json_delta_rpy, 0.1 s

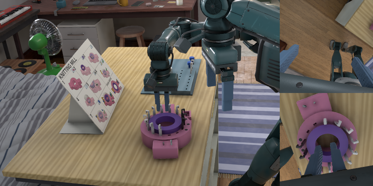R 468 -64 141, 2 1 -100, 96 -28 1, 18. L 387 332 387, 0 0 -100, 0 -100 0, 110. Base. Camera 608 1077 800, -5 -89 -46, -99 11 -10

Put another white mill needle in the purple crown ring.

{"right": {"position": {"x": -10.1, "y": -21.1, "z": -0.7}, "rotation": {"roll": -0.1, "pitch": 0.4, "yaw": 4.0}}}
